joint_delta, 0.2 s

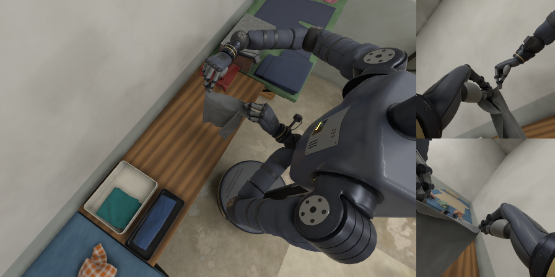R joints 50 48 -59 97 141 -45 -79, 502 -57 293, 6 71 -71, 6 70 71, 0, tips 14 47 124, 24 50 125, 4 44 124, -10 43 56, -22 42 51. L joints 20 9 -95 120 -88 -96 69, 345 -55 291, 93 0 -37, -37 0 -93, 0, tips 15 -39 125, 22 -49 125, 8 -50 126, -11 -43 56, -22 -42 51. Torso joints 796. Base. Camera 305 348 876, 15 -35 -92, -85 -52 7

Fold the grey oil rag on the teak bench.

Rt504523490i496488495m501493496r500500500l500500500 Lt503474489i497513495m496512493r500500500l500500500 B500500500
